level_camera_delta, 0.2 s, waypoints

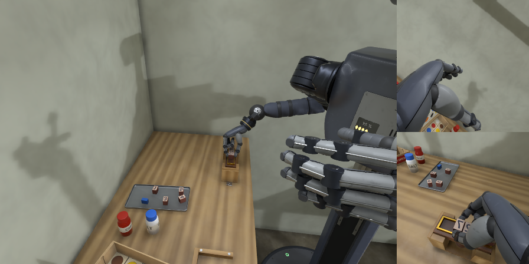R 140 627 858, -8 85 -52, -99 -2 13, 11, tips 17 27 124, 16 61 126, 6 45 63, -11 43 56, -22 41 51. L 144 148 226, -59 14 79, 80 21 56, 96, tips 15 12 123, 21 -106 124, 4 -106 125, -13 -107 122, -28 -104 102. Base. Camera 737, 0 51 86, 100 1 0

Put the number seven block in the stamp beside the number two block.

R501502502500500500489t500514497i502486496m500500501r501499500l500500500 L500500500 B500500500
